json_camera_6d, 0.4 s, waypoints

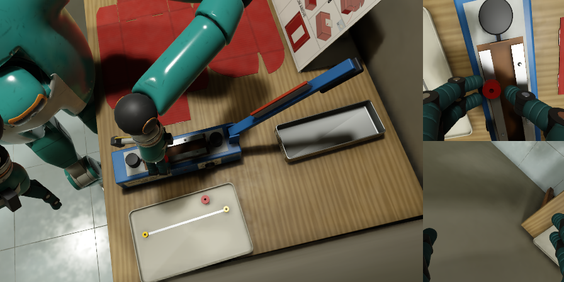R -335 146 543, -19 70 69, 54 -51 67, 126, tips 0 -75 146, 12 74 147, -12 74 147. L -116 38 765, 5 35 93, 0 -93 36, 24, tips 0 21 145, 12 -20 146, -12 -20 146. Base. Camera 829, -5 -34 -94
{"right": {"position": [-0.335, 0.146, 0.543], "rotation": [-0.820, -0.500, 0.279, 0.539, -0.512, 0.669], "gripper": 0.126, "thumb": [0.000, -0.075, 0.146], "index": [0.012, 0.074, 0.147], "middle": [-0.012, 0.074, 0.147]}, "left": {"position": [-0.116, 0.038, 0.765], "rotation": [-0.999, 0.022, 0.049, -0.003, -0.935, 0.355], "gripper": 0.024, "thumb": [0.000, 0.021, 0.145], "index": [0.012, -0.020, 0.146], "middle": [-0.012, -0.020, 0.146]}, "base": [0.000, 0.000, 0.000]}

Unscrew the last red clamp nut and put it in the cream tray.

{"right": {"position": [-0.335, 0.146, 0.543], "rotation": [-0.818, -0.502, 0.282, 0.544, -0.513, 0.664], "gripper": 0.126, "thumb": [0.000, -0.075, 0.146], "index": [0.012, 0.074, 0.147], "middle": [-0.012, 0.074, 0.147]}, "left": {"position": [-0.113, 0.039, 0.767], "rotation": [-0.915, -0.359, 0.184, 0.400, -0.865, 0.303], "gripper": 0.012, "thumb": [0.000, 0.015, 0.146], "index": [0.012, -0.015, 0.146], "middle": [-0.012, -0.014, 0.147]}, "base": [0.000, 0.000, 0.000]}
